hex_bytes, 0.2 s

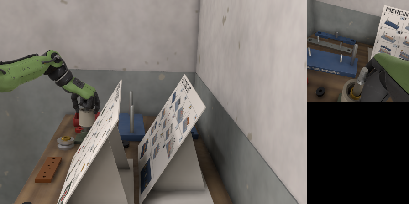R -221 404 1414, 5 94 34, 99 0 -14, 33, tips 16 13 124, 15 77 125, 7 45 62, -10 43 55. Base. Camera 518, 1 25 97, 100 -3 0

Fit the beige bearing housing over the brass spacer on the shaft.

804800810800800800CC97FE6B38407DA93B84B800800800800800800800800800
